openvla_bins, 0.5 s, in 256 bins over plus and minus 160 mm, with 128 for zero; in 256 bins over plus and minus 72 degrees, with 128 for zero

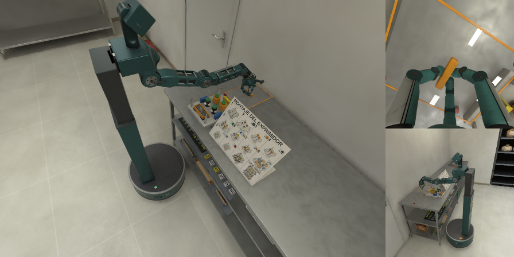R 416 -264 1400, 16 66 74, -85 47 -23, 14, tips 0 -22 153, 10 6 150, -11 6 149. Base. Camera 1005, 3 -61 -79

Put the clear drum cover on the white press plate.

129 106 100 128 128 128 0 128 128 127 129 126 128 127 127 129 128 128 128
